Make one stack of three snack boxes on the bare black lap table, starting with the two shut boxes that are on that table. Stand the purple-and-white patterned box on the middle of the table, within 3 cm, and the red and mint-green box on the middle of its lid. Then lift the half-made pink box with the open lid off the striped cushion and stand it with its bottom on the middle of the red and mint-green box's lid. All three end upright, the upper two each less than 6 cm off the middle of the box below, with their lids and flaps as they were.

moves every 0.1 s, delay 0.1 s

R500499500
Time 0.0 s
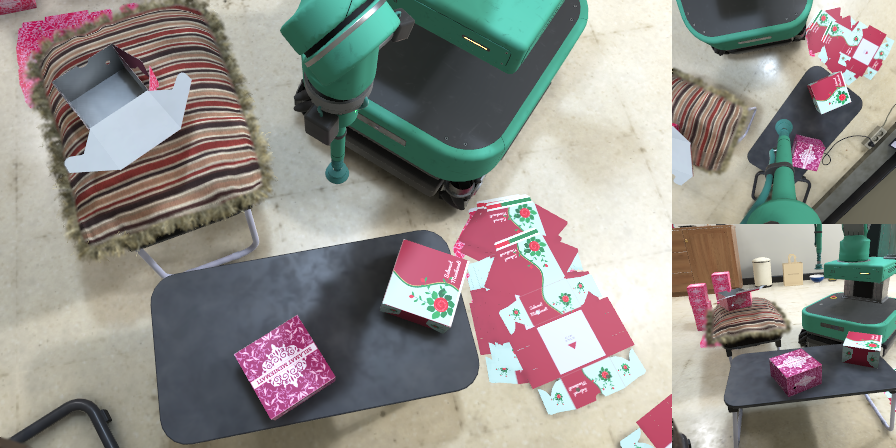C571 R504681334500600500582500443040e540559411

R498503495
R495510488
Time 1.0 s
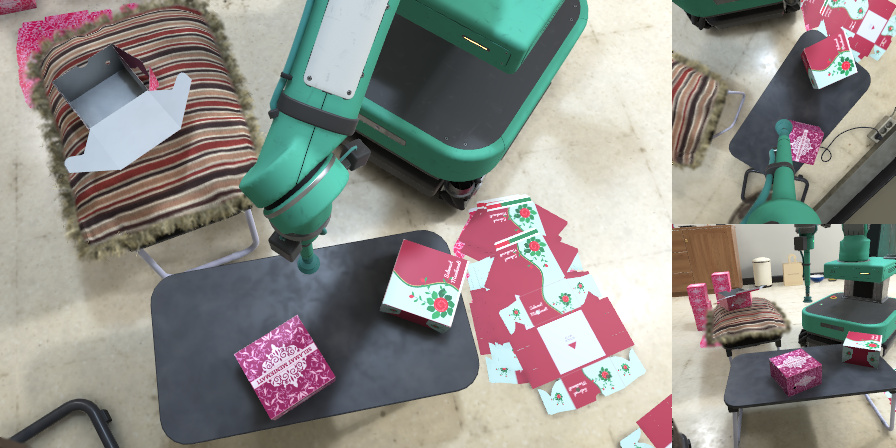C571 R494703308501600501582500443040e528579383

R485528464
R486527467
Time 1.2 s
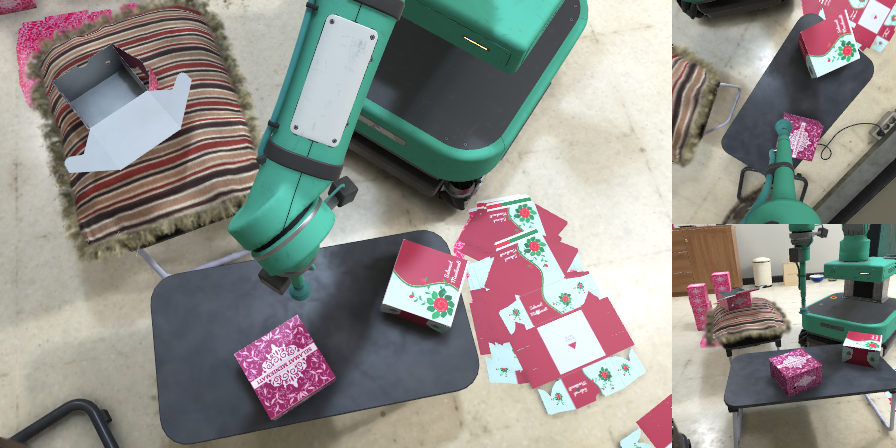C571 R490711298501600501582500443040e525587376

R487525468
R488523470
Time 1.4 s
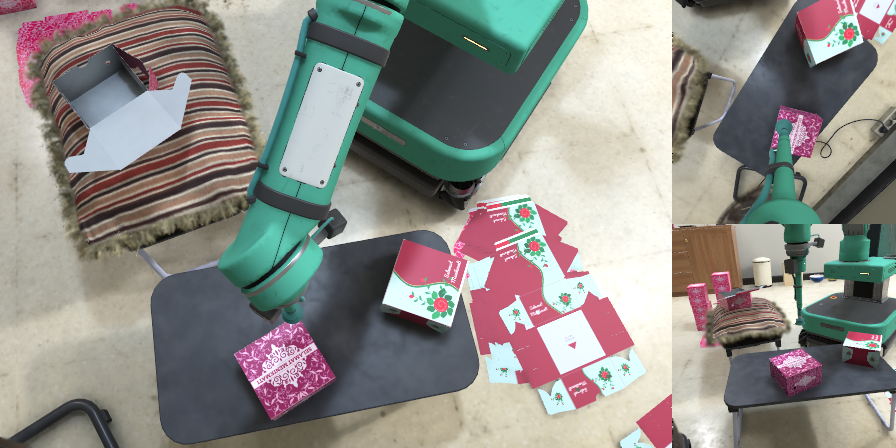C571 R487718291501600501582500443040e522596370

R488522472
R489520475
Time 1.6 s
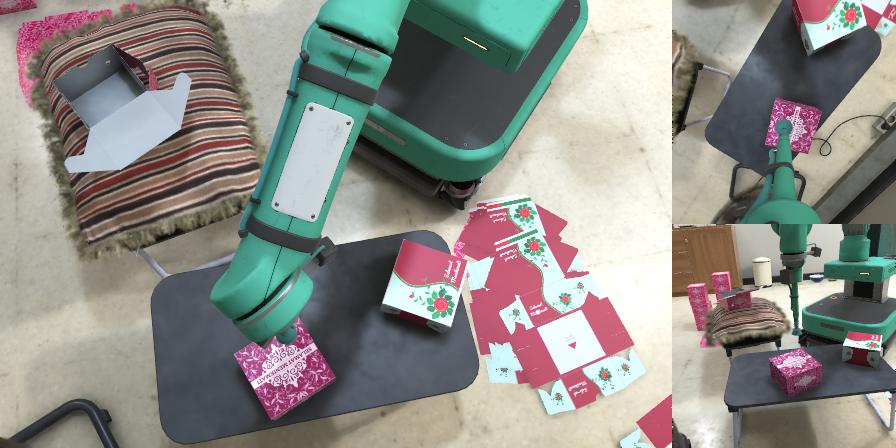C571 R485722286501600501582500443040e520605365

R491517479
R494510485
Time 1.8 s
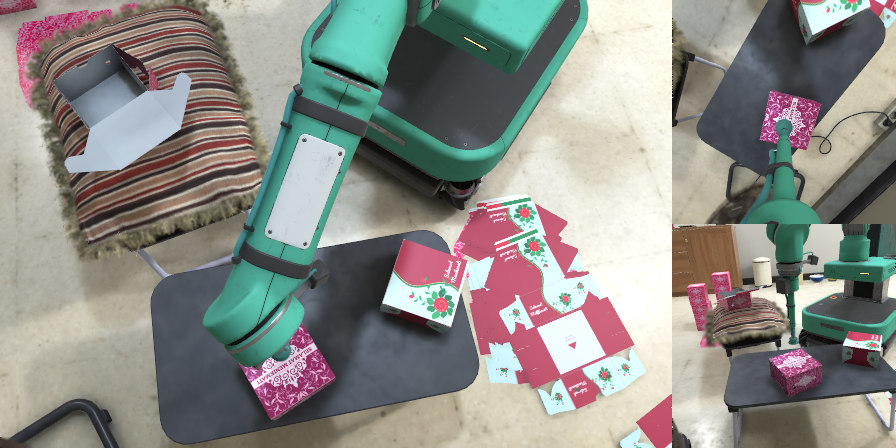C571 R482728279501600501582500443040e518613361

hold
R499499499
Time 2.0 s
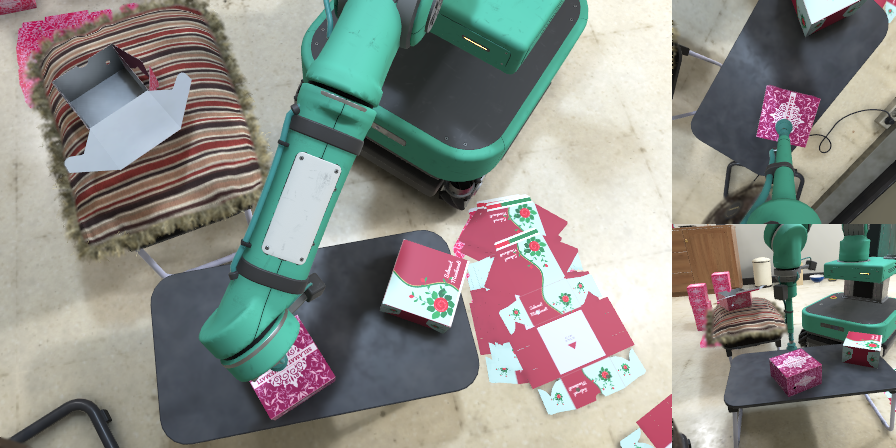C571 R481730276500600501582500443040e517619358

R500499501
hold
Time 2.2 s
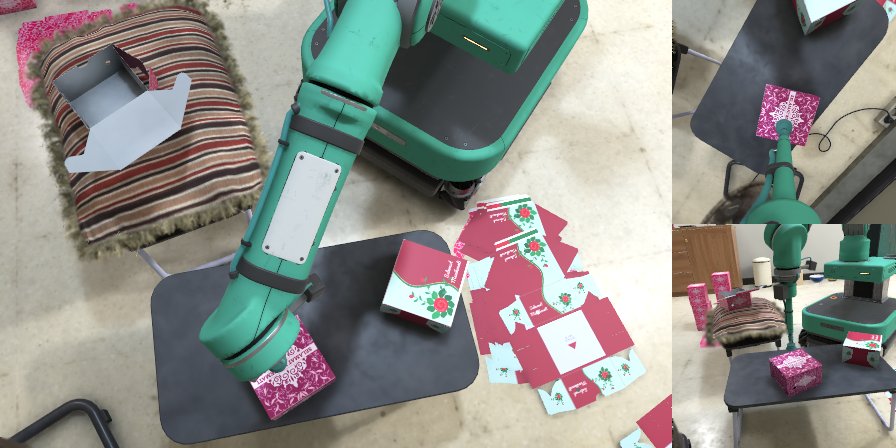C571 R481730276500600500582500443040e517619359

R500498500
hold
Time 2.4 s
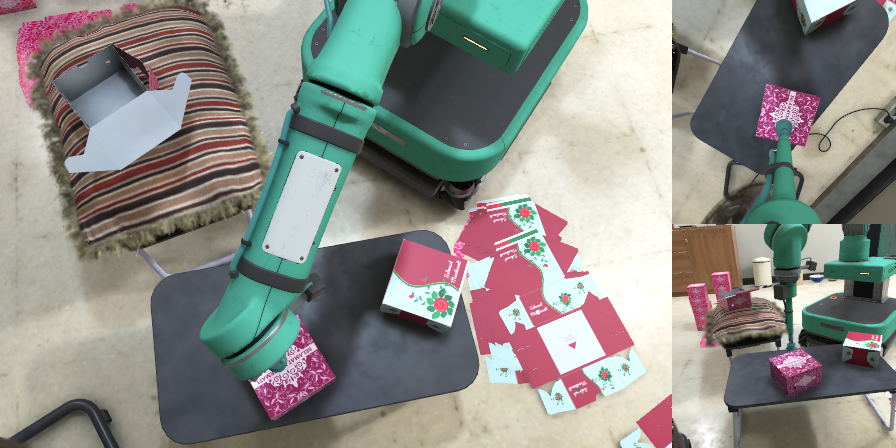C571 R481730276500600500582500443040e518619359

R500497500
hold
hold
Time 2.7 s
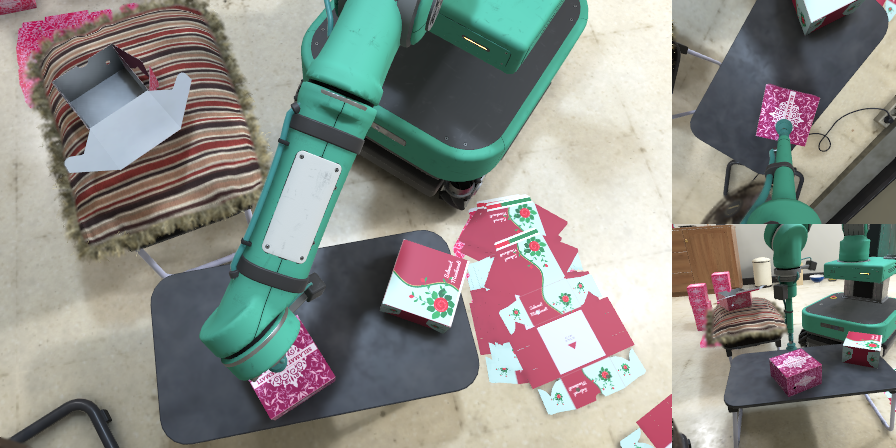C571 R481729276500600500582500443040e518619359

hold
R502508500
R504518500
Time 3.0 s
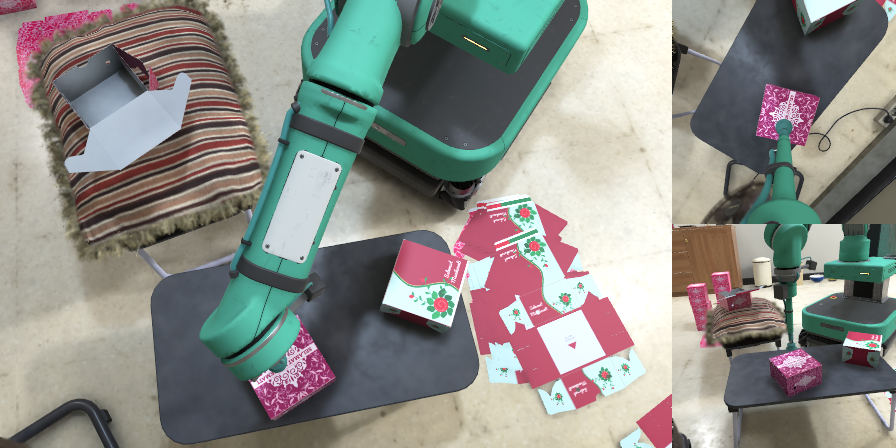C571 R481729276500600500582500443040e518619359

R505525500
R504524499
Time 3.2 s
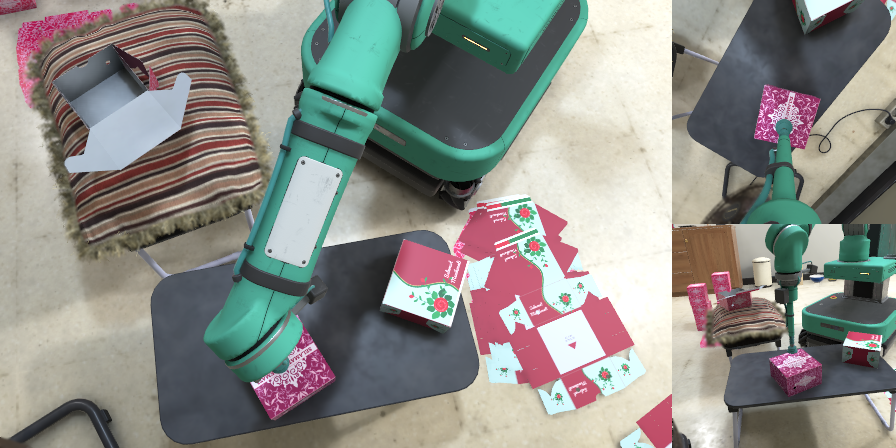C571 R482734276500600500582500443040e518621358

R502521500
R500514500
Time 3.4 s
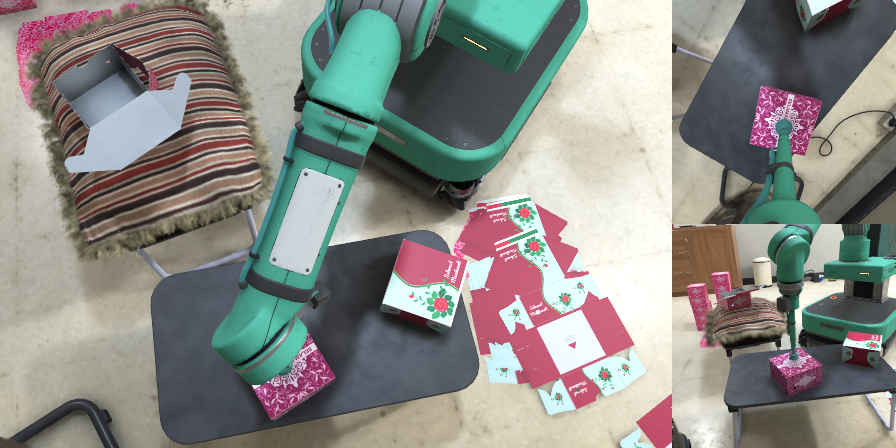C571 R482739276500600500582500443040e518625357

R500505501
hold
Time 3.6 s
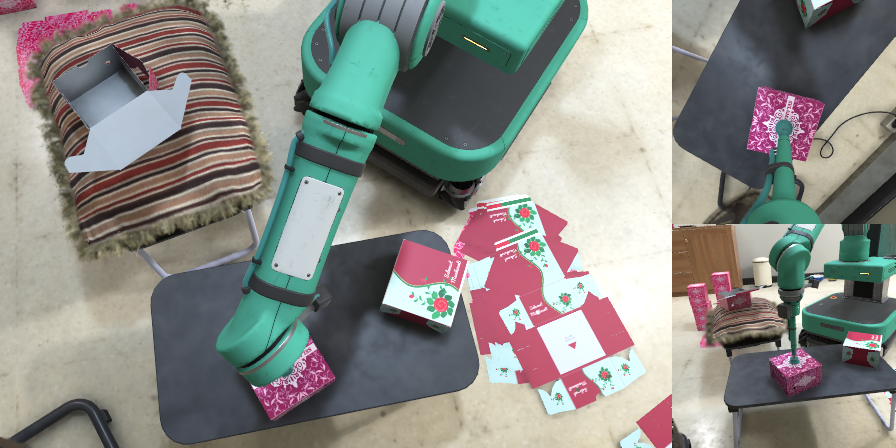C571 R482742276500600500582500443040e518627357

R500500501
hold
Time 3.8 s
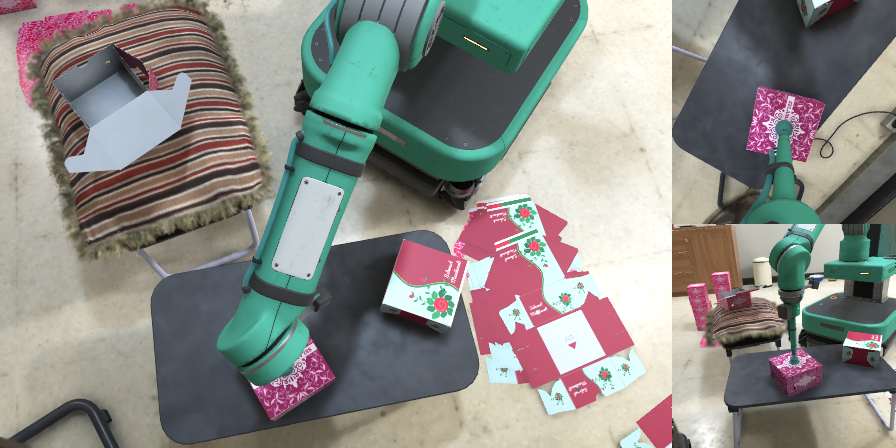C571 R482743276500600500582500443040e518627357

R500500501500500500460
hold
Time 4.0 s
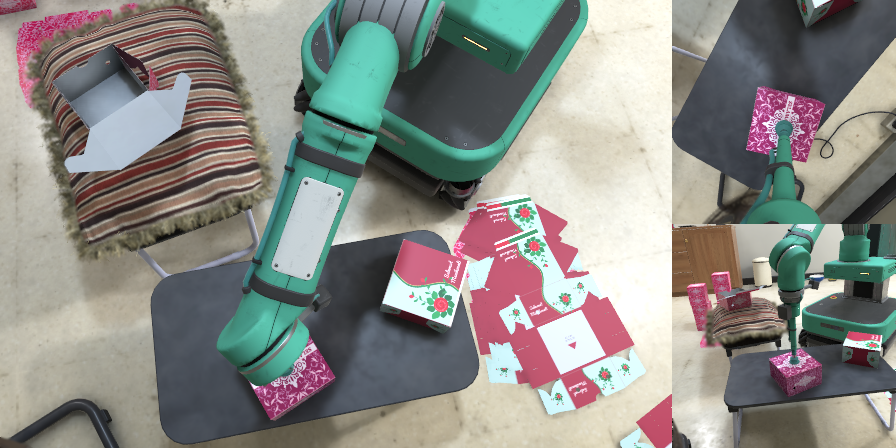C571 R482743276500600500582500443040e518627357

hold
hold
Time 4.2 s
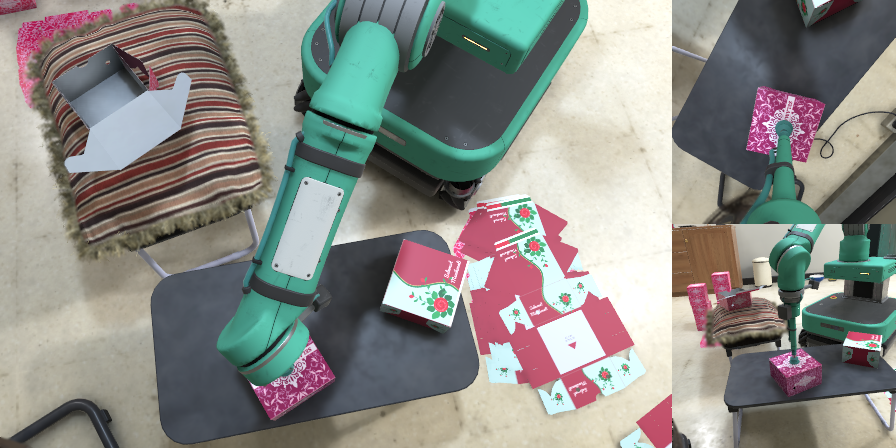C571 R482743276500600500582500443040e518627357

hold
hold
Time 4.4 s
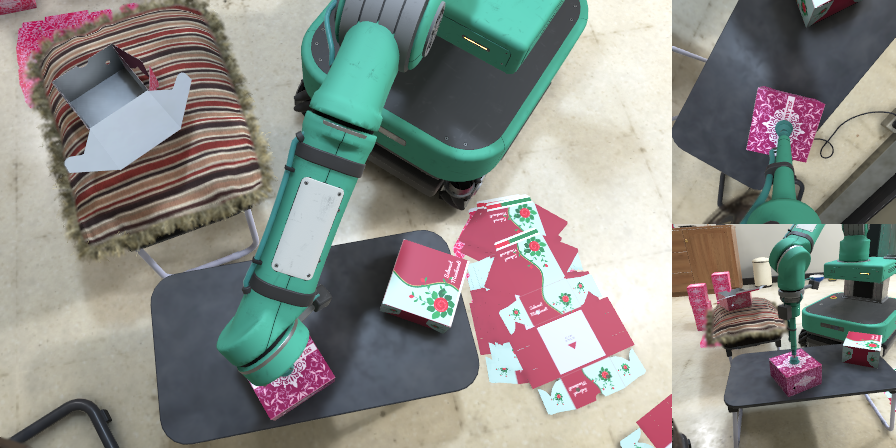C571 R482743276500600500582500443000e518627357

R500498500
R501492501
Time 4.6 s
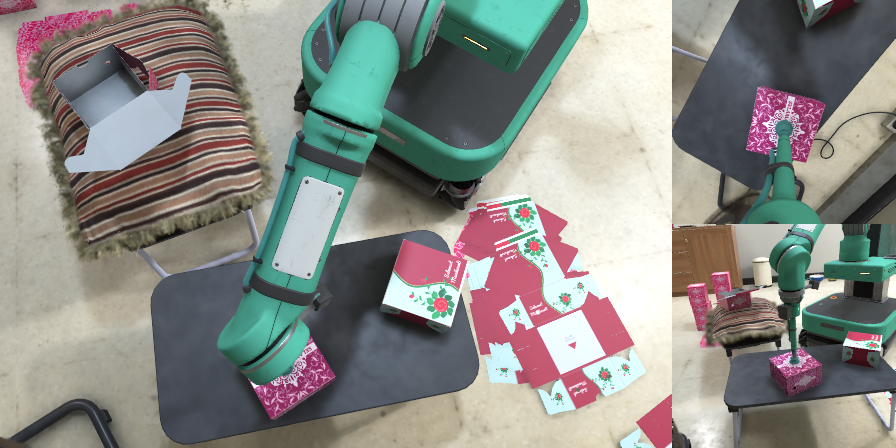C571 R483743276500600500582500443000e518628357

R503486503
R508485512
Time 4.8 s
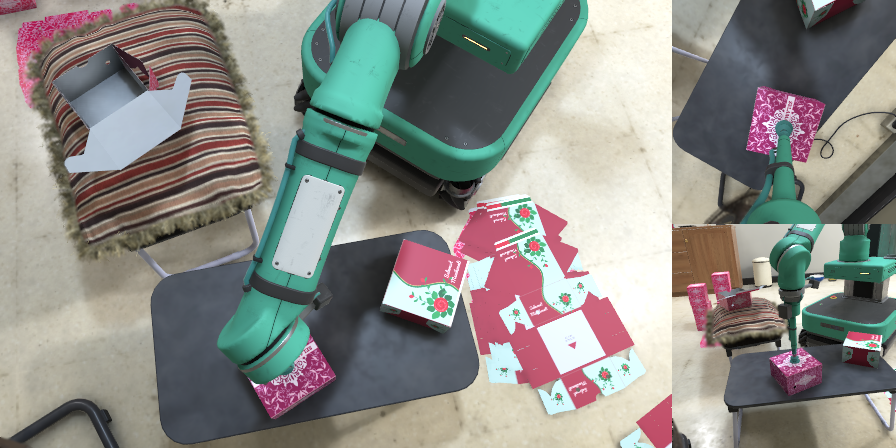C571 R483743276500600500582500443000e518626357

R513488521
R516493527
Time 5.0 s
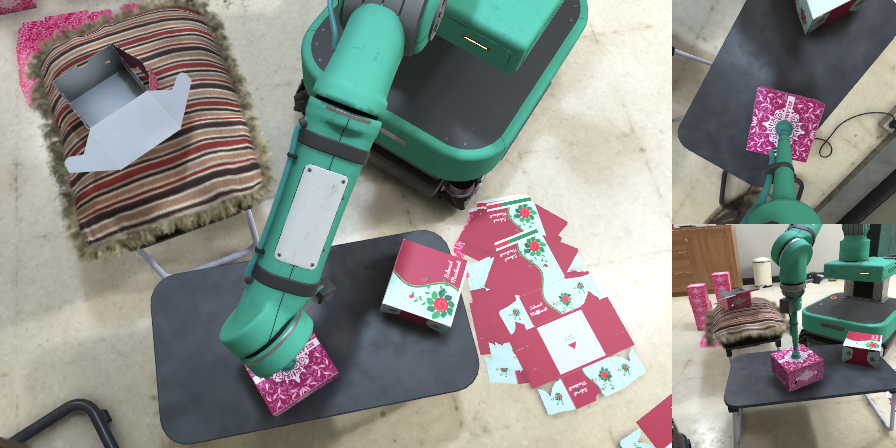C571 R484739279500600500582500443000e519620359

R519500530
R516505526
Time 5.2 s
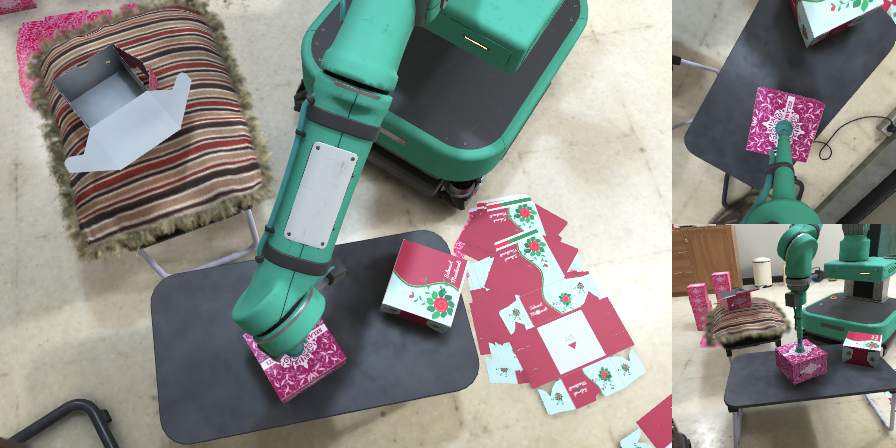C571 R488737284500600499582500443000e521612362

R512507518
R506506510
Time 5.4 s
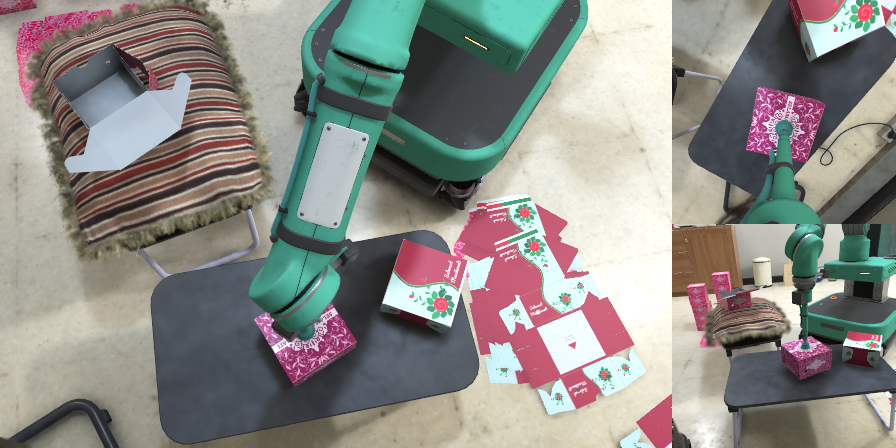C571 R491738289500600499582500443000e523607364

R502502504
hold
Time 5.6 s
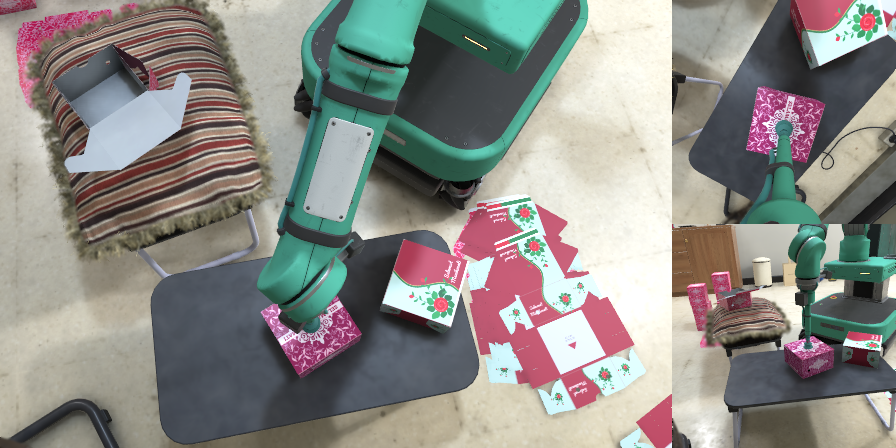C571 R493739293500600500582500443000e523606365

hold
hold
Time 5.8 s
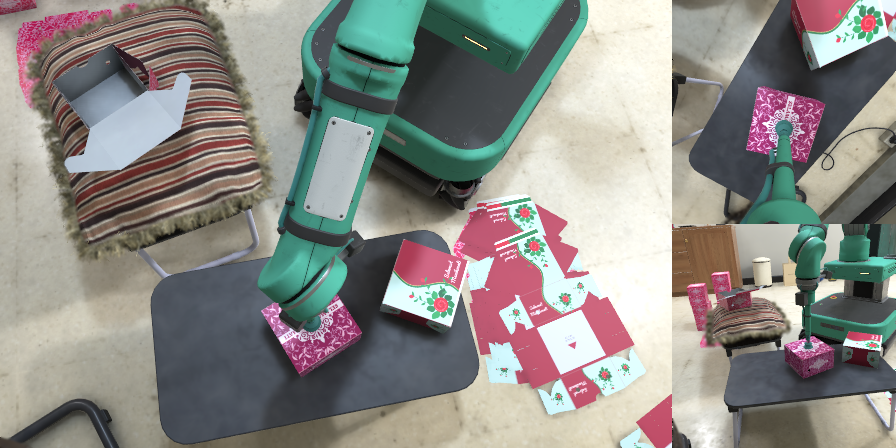C571 R493739293500600500582500443000e523606365

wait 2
R500501499
hold
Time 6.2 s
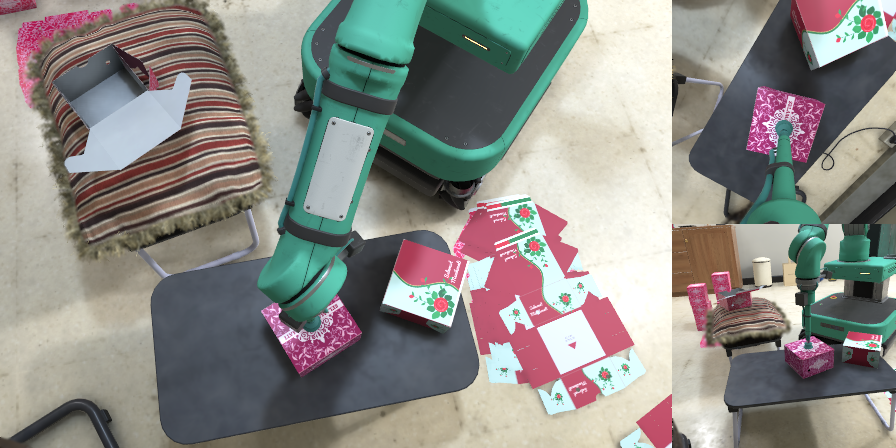C571 R493740293500600500582500443000e523606365

hold
R499500500
